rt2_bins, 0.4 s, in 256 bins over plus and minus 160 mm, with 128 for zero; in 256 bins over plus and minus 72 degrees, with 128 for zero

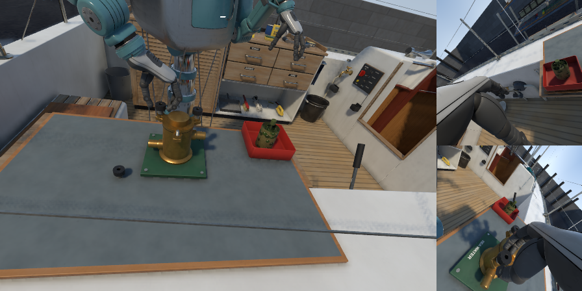R 315 -360 176, 0 -1 -100, 68 73 -1, 34, tips 14 22 124, 24 71 125, 7 71 125. L 369 179 285, 0 0 -100, -100 0 0, 96, tips 15 12 123, 21 -106 124, 4 -106 125. Base. Camera 721 -654 464, -43 65 -63, 73 66 19

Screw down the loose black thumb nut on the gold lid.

0 128 129 128 128 128 152 165 128 128 128 128 128 128 128 128 128 128 128 128 128 128 128 0 128 128 128 128 128 128 128 128 128 128 128 128
